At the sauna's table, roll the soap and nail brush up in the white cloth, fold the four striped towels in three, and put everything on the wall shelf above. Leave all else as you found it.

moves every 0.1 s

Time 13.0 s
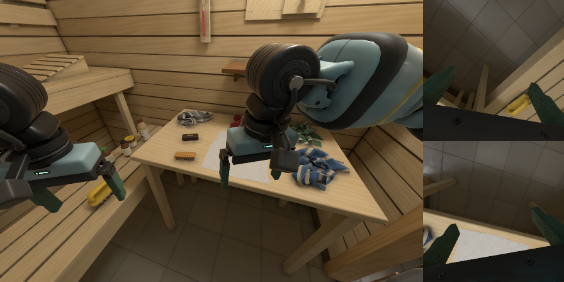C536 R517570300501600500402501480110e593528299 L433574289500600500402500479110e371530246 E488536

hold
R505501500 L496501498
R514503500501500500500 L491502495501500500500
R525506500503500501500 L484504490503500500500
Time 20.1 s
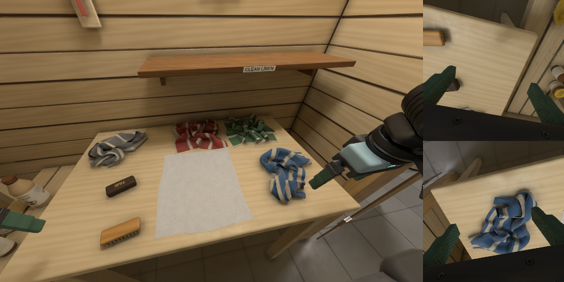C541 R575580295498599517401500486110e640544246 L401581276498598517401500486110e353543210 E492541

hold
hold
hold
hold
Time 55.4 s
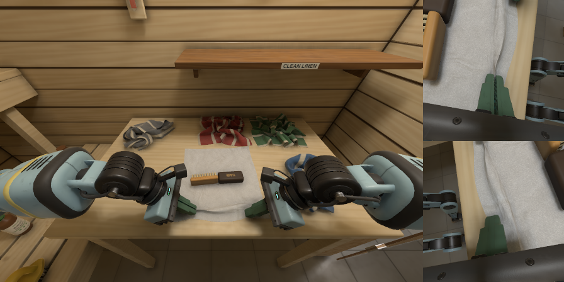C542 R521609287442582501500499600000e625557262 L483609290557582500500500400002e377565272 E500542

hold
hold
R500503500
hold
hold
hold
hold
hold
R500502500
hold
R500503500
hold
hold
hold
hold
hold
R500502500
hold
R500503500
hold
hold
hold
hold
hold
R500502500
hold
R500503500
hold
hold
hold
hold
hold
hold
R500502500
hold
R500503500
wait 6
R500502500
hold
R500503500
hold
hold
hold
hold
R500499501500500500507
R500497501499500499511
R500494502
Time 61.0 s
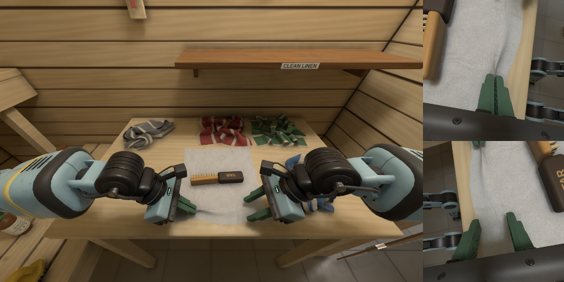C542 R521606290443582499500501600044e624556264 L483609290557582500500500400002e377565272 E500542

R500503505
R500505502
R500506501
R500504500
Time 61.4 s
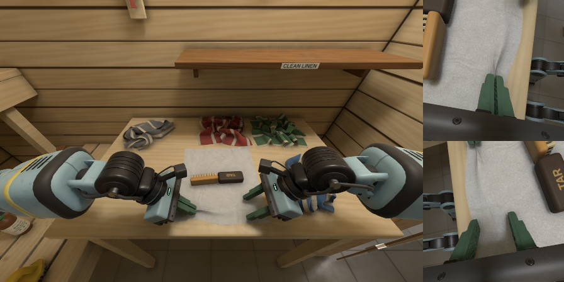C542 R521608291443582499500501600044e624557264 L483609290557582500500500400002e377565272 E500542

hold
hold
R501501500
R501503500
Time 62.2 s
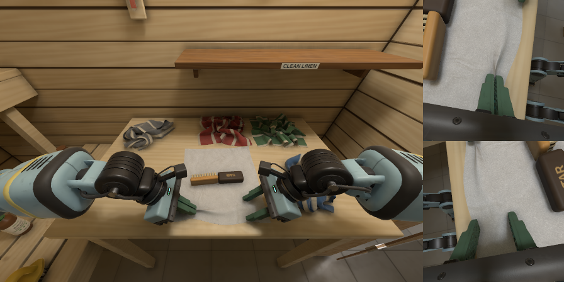C542 R521609291443582499500501600044e624557264 L483609290557582500500500400002e377565272 E500542

hold
R500504500
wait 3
R500503500
hold
R500504500
hold
hold
R500504500500500499490
R500504500500500499490
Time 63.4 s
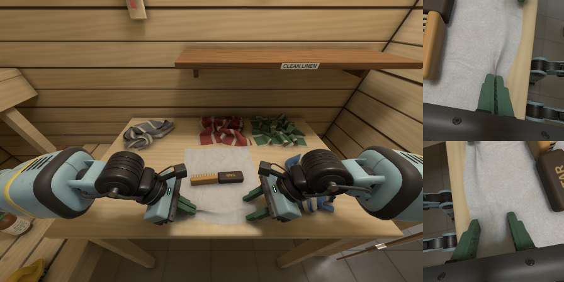C542 R521609291443582499500501600035e624558264 L483609290557582500500500400002e377565272 E500542

R500504500500500500490
R500503501500500500494
hold
R500504501
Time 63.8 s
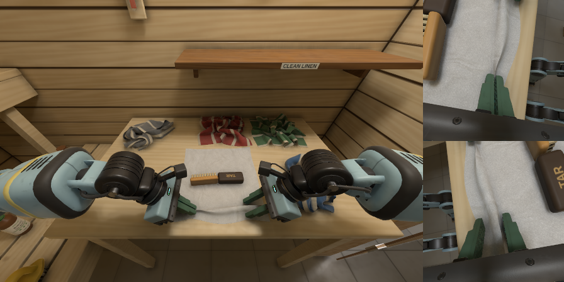C542 R521609291443582499500501600029e624558264 L483609290557582500500500400002e377565272 E500542

R500504500500500499490
R500504500500500499490
R501504500500500499495
hold
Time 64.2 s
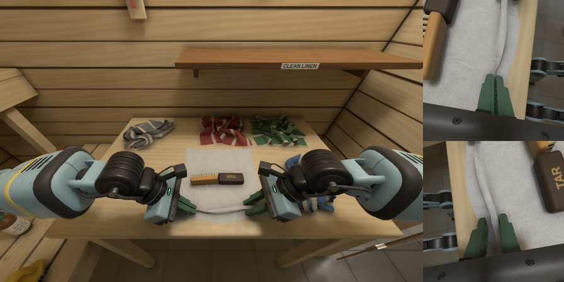C542 R521609291443582499500501600014e624558264 L483609290557582500500500400002e377565272 E500542

hold
hold
R500504501500500500493
R500504501500500500493
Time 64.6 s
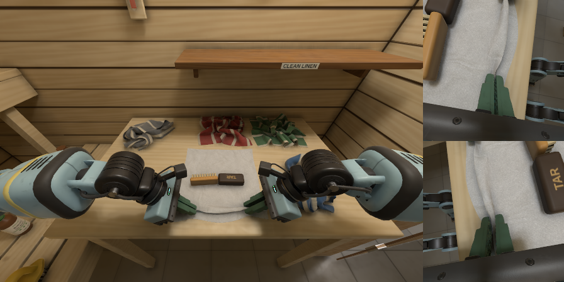C542 R521609291443582499500501600009e624558264 L483609290557582500500500400002e377565272 E500542

hold
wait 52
R500503501500501499500
R500502501 L499502500
hold
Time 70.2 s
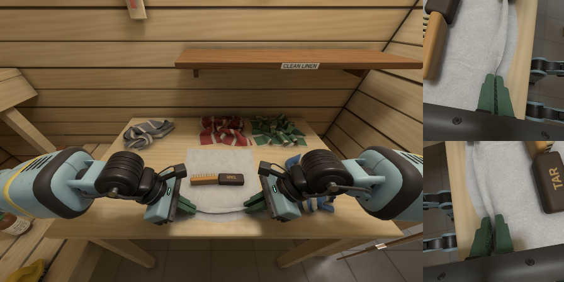C542 R521609291443582500501501600008e624558264 L483609290557582500500500400002e377565272 E500542

R500501500 L500501500499500500500
hold
hold
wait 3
R500498502499500500500 L500497502498500501500
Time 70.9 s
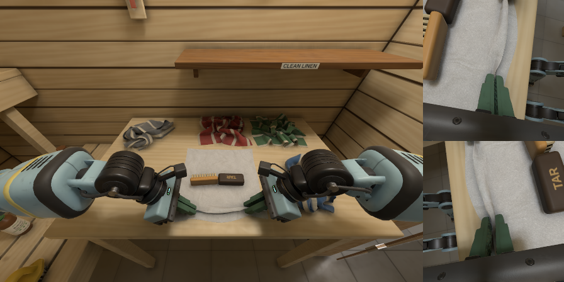C542 R521609291443582500501501600008e624558264 L483609290558582500500500400002e377565271 E500542

R500493503496500500500 L500493503496501501500
R500488505494500500500 L500488505494501500500
R500485506493500500500 L500485507492500500500
R500485507491500501500 L500483509491500500500
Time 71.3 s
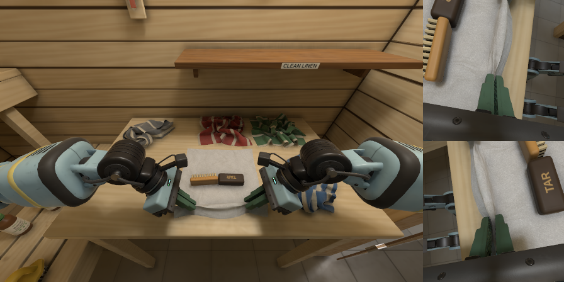C542 R521605293443582494501508600008e623556266 L483604292557582492499491400002e378563273 E500542

R500486508491500501500 L500484509491500500500
R500487510491500500500 L501485511491500500500
R499488510491500500500 L501485512491500500500
R500489511491500501500 L500487513490500500500
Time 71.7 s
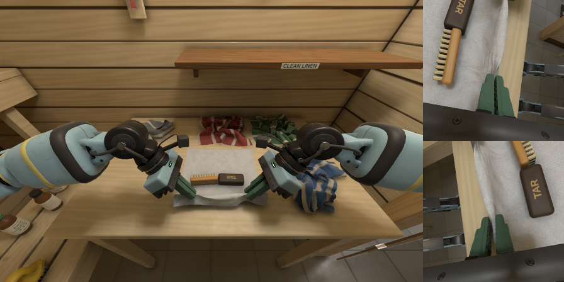C542 R521599297443580482501522598008e620555269 L483597296557580481499477403002e382561277 E500542

R500490512490500501500 L500489514490500500500
R500493513490500500500 L500492515491500500500
R500496514491500500500 L500494515491500500500
R500497515491500500500 L500496516490499500500
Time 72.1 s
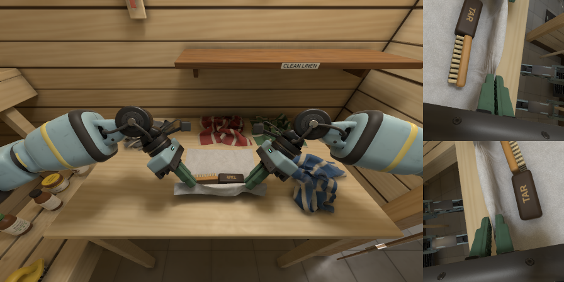C542 R521596302443577472501534594008e615555274 L483594302557577471499465406002e386561280 E500542

R500498515490500500500 L500498517490499500500
R500498515490500500500 L500499518490500500500
R500499515490500500500 L500499518490500500500
R500499515490500500500e484500512 L501499517491500501500
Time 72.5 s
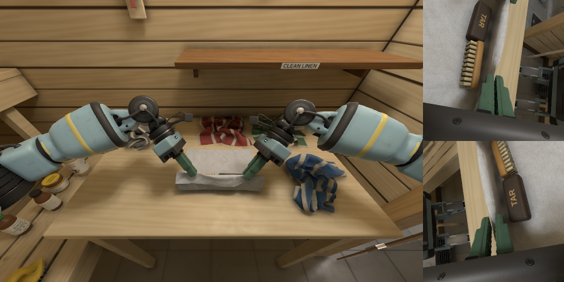C542 R521595309443571460501550587008e609556279 L483593310557571458499450414002e393562284 E500542

R500500514491500500500e485499511 L501500516491500501500
R500502513491500500500 L500503515491500500500
R500505512491500500500 L500507514491500500500
R500508512491500500500 L500511513491500500500
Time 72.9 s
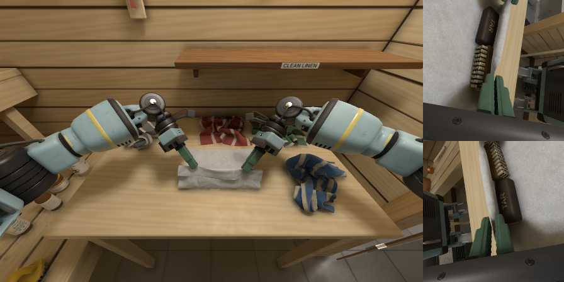C542 R521595315443565450501561579008e602557283 L483594317557565449500438421002e401563288 E500542

R500510511491500500500 L500513512491500500500
R500509508492500500500 L500512510492500500500
R500506505495500500500 L501508507494500500500
R500503503498500500500 L500504504
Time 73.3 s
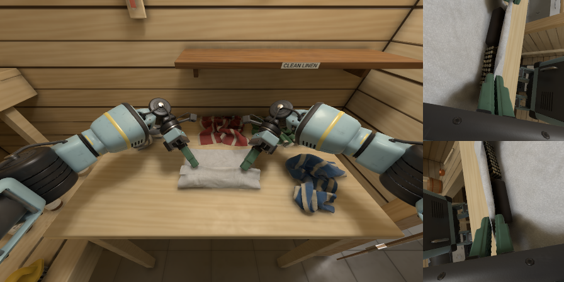C542 R521599319443559443501570572008e596560286 L483598321557558442499429429002e408565290 E500542

R500501501499500500500 L500501501
hold
L500500500
hold
hold
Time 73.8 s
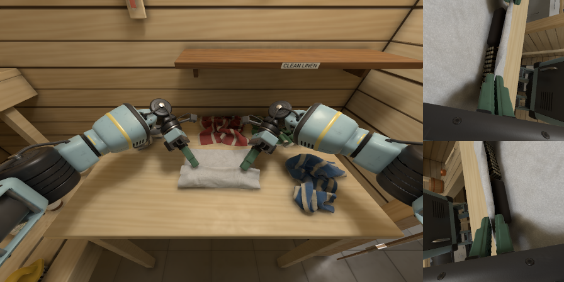C542 R521599319443558443501571571008e595560286 L483599322557558441499429429002e409565290 E500542

R500502503498500500500 L500502502497500500500
R500504505495500501500 L500505504495499500500
R499506506494500501500 L500507505494499500500
R499505505494500500500 L499505504495500500500
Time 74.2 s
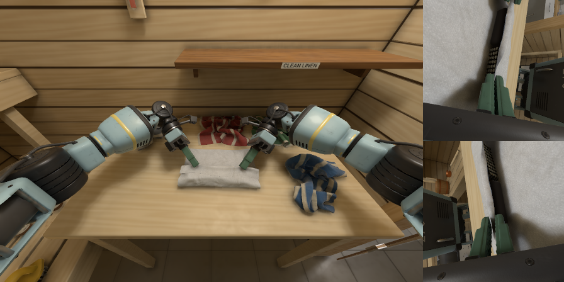C542 R521601321442554439500575566008e592562288 L483601323557554438500424434002e412566291 E500542

R500503503 L500503502497500500500
hold
hold
hold
R500500500500500500516 L500500500500500500523
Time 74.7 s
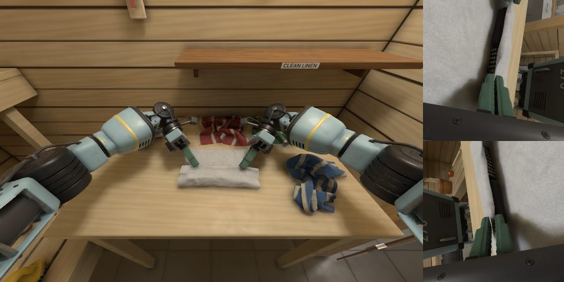C542 R521601322442553438501576565008e590563289 L483601324557553437500423436002e414567291 E500542

hold
hold
hold
hold
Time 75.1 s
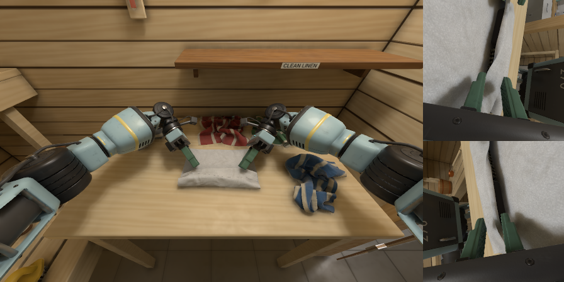C542 R521601322442553438501576565024e590563289 L483601324557553437500423436025e414567291 E500542

hold
R502497504501500500500 L498497504501500500500
R504493509503500500503 L496494509503500500503
R505490513505500500500 L495491514506500500500
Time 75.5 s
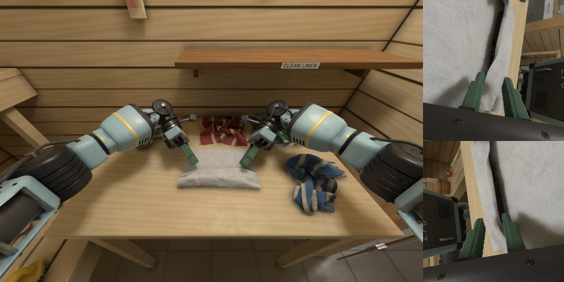C542 R522599324442555439501575567027e589562289 L482600326557555439500425433028e414566292 E500542

R505490515507500500503 L494490515507500500500
R504492515511500500500 L496491515510500500500
R502495515514500500503 L499494514514501500505
R501496514515500500500 L500495513516500500500e490487500
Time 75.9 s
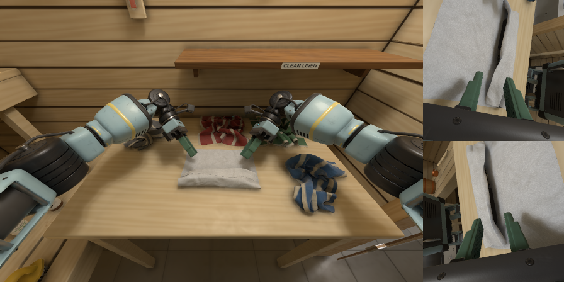C542 R523596331442564449500562578033e589558290 L481596332557564449499438422033e414561292 E500542

R500496513515500500500 L500497512516500500503
R499497513516500500500 L500497511516500500500
R500498513516500500505 L500498510515500500503
R500498511516500500500 L500498509516500500500
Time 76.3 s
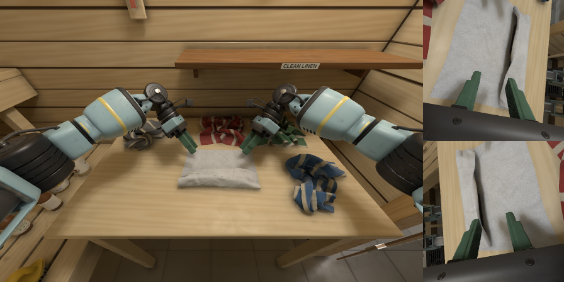C542 R523595336442574466500542591038e593555288 L481595337557574465499458409039e409558292 E500542

R500499509515500500500 L500499508515500500500
R500499507512501500500 L500499505512500500500
R500500505509501500500 L500500503509500500500
R500500502505500500500
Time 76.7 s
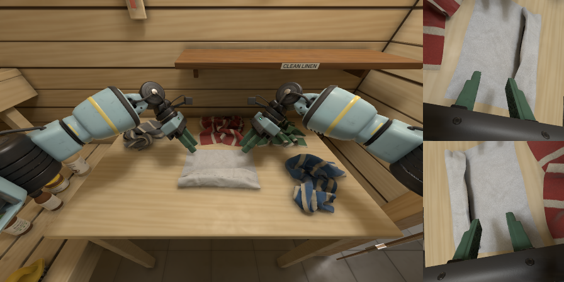C542 R523595339442579479500526596038e597554286 L481595339557579478499474404039e404557290 E500542

hold
L500500500500500500500
hold
R500500499500500500497 L501500499500500500497
R496500493501500500500 L505500492501499499500
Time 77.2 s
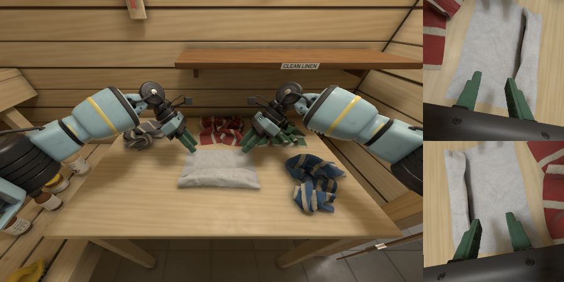C542 R523595339442579479500526597035e598554286 L481595339557579478499474403036e403557290 E500542

R491501485502501501491e511499494 L509501484502499498490
R486500476503501502500e515498492 L513500476503500498500
R483499471503501502490 L517499471503500498491
R483499472503500502500 L517500471503499497500
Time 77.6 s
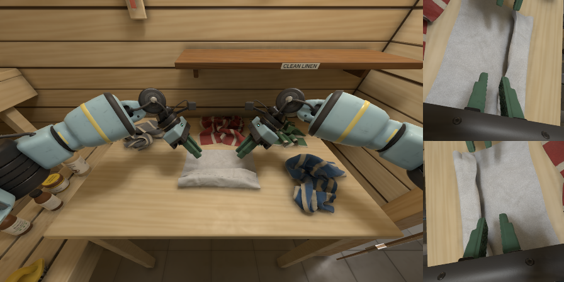C542 R519595331441578482500523597020e603553283 L486595331559579481499477403019e398558287 E500542

R485500476504500503492 L515500475504499497492
R488500479504501503500 L512500479504499497500
R492500482504501503494 L509500483504500497493
R495502487503500502500 L505501486503500497500
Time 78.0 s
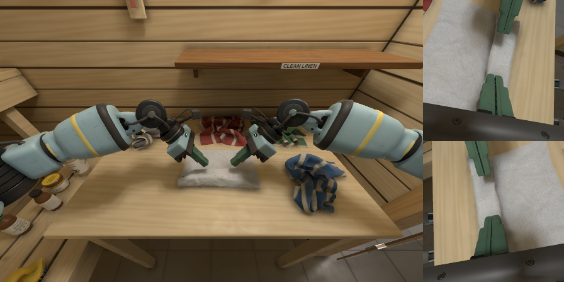C542 R512595320437577488501516599000e608554280 L492595320563577487500484401000e393560285 E500542

R497504490502500502500 L503503489502500498500
R499510494 L501508494
R500513497 L501511497501500499500
R500510499500500500500 L500508499
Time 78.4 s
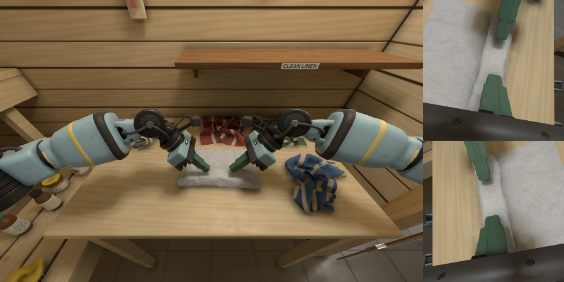C542 R512599317436576489501514599000e610556278 L493598317564576489500487401000e391562283 E500542

L500503500500500500500
L500500500
hold
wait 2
R500501500 L500501500
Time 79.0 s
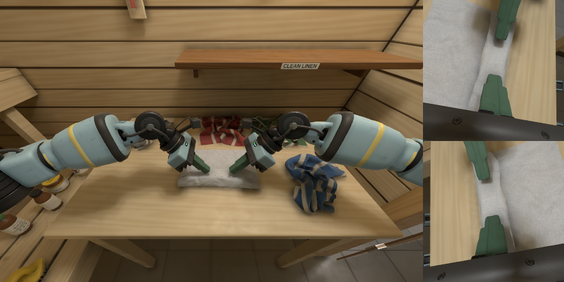C542 R512600317436576489501514599000e610557278 L493599317564576489500487401000e391562283 E500542

L500502500
R500502499
L500501500
L500501500
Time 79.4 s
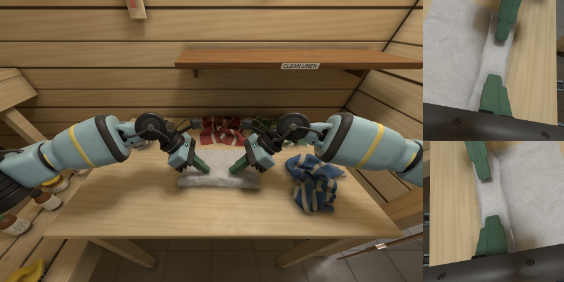C542 R512600317436576490501514599000e610557278 L493599317564576489500487401000e391563283 E500542

R500501500 L500502500
L500502500
R500502500
L500501500
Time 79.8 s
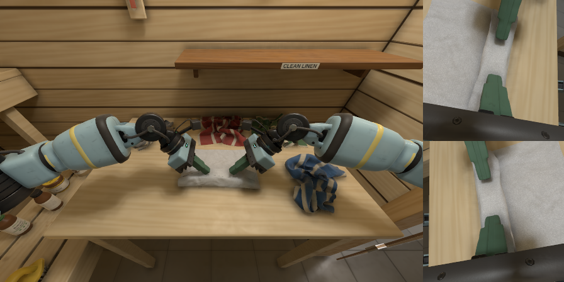C542 R512601317436576490501514599000e610557278 L493600317564576489500487401000e391563283 E500542

R500501499 L500502500
R500501499
L500501500
R500502500 L500501500
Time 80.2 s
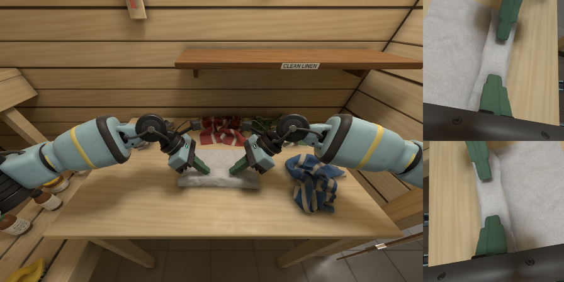C542 R512601316436576490501514599000e610557278 L493600317565576489500487401000e391563283 E500542

hold
hold
L500501500
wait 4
R500501499
R500502499
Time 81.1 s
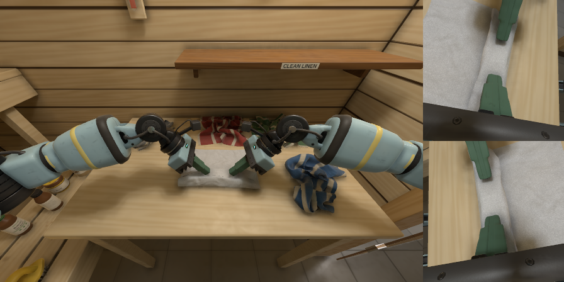C542 R512602316436576489501514599000e610558278 L493600317565576489500487401000e391563283 E500542

hold
R500501500 L500502500
R500501500
R500502500 L500501500
hold
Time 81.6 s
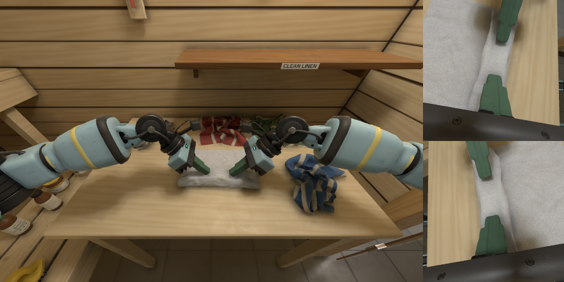C542 R512602316436576489501514599000e610558278 L493600317565576489500487401000e391564283 E500542

hold
hold
R500500502 L500501501
R500500503 L500500503
R500501504 L500500505
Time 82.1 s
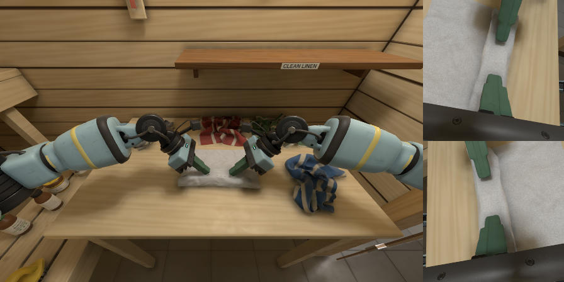C542 R512602317436576490501514599000e610558278 L493601317565576489500486401000e392563283 E500542

R500501504 L500500505
R500501504 L501500505
R500502504 L501501505
R500502505 L500502505
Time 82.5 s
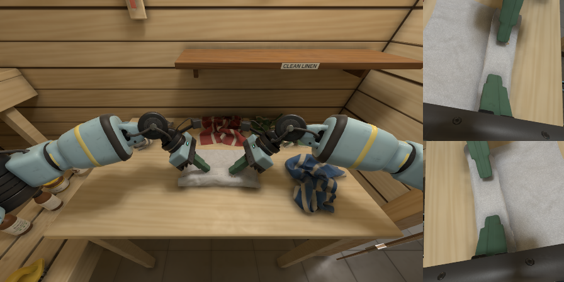C542 R512602318436576489500514599000e609558278 L493601320564576489500486401000e393564284 E500542

R500502505 L499502504
R500503505 L500502504
R500504505 L500502505
R500504504 L500503505
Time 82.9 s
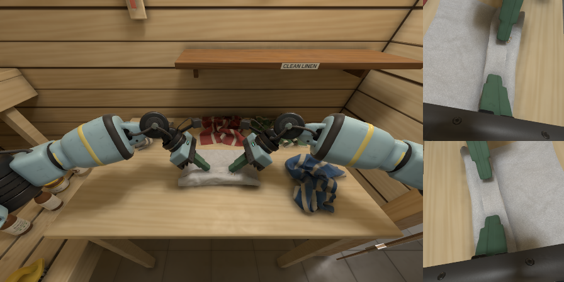C542 R512602320435576489501514599000e608559279 L493602321564576489500486401000e394564284 E500542

R500504504 L500503505
R500504505 L500504505
R500504505 L500504504
R500504504 L500504504
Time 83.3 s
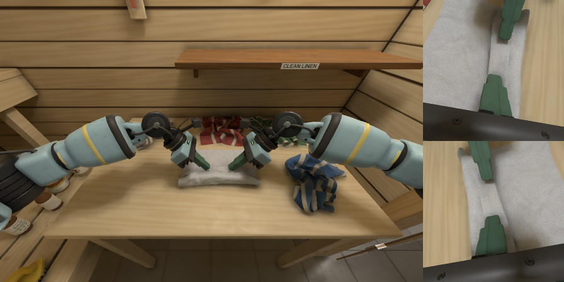C542 R511603322435576489500514599000e607559280 L493603323564576489500486401000e395565284 E500542

R501505504 L500504504
R501505504 L500505504
R500505504 L500505504
R500506504 L500505504
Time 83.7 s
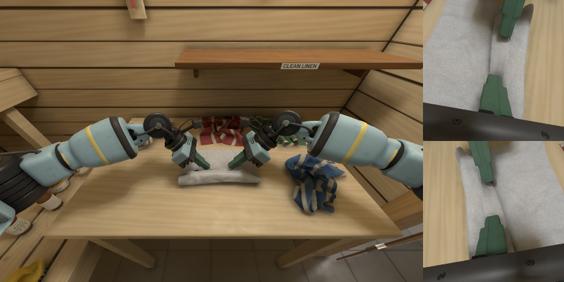C542 R512603324435575490501514599000e606559280 L493605325564576489500486401000e396566285 E500542

R500506503 L500504503
R500505501 L500503502
hold
hold
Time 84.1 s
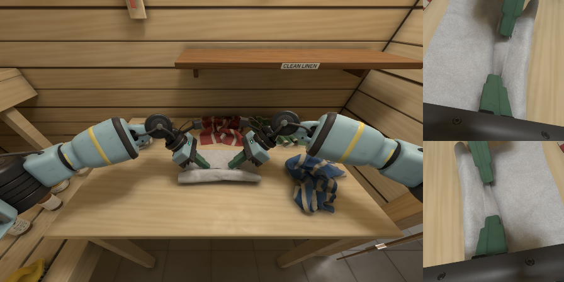C542 R512604325436576490501514599000e606560281 L493606326564576489500486401000e396566285 E500542

hold
hold
hold
hold
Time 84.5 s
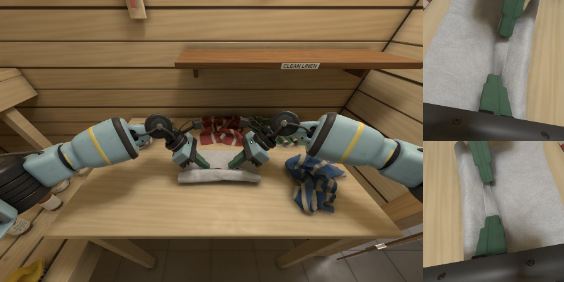C542 R512604325436576490501514599000e606560281 L493606326564576489500486401000e396566285 E500542

R500502500 L500500501
R500503501 L500500502
R500504502 L500500502
R500504502 L500500502
